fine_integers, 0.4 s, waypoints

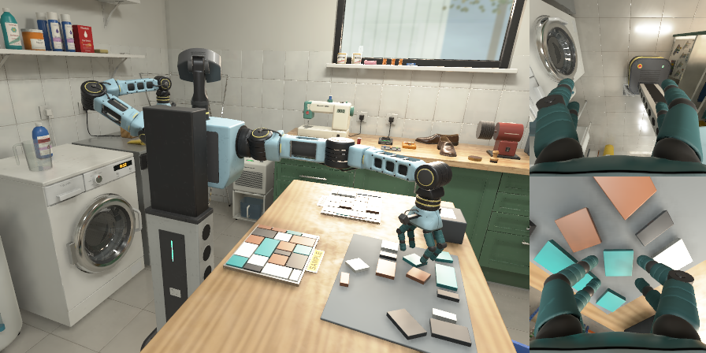R -104 -773 42, 0 0 -100, 68 73 0, 50, tips 19 -33 131, 19 33 131, -19 33 131, -19 -33 131. L 299 350 199, -1 1 -100, 0 -100 -1, 112, tips 19 66 131, 19 -66 131, -19 -66 131, -19 66 131. Base. Camera -1010 -650 522, 89 33 -32, 36 -93 3
-10354,-77272,4217,-11535,-29213,37,5037,1871,-3341,13127,1857,3317,13109,-1857,3342,13077,-1857,-3350,13108,29856,35010,19927,-31333,-60,91,11170,1856,6610,13105,1857,-6606,13105,-1857,-6606,13105,-1857,6613,13102,0,0,0

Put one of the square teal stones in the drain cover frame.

-10036,-77338,1976,-11406,-29259,25,4483,1871,-2840,13127,1857,2817,13109,-1857,2843,13077,-1857,-2850,13108,29861,35013,19926,-31335,-61,77,11170,1855,6610,13105,1857,-6606,13105,-1857,-6606,13105,-1857,6613,13102,6,-24,0
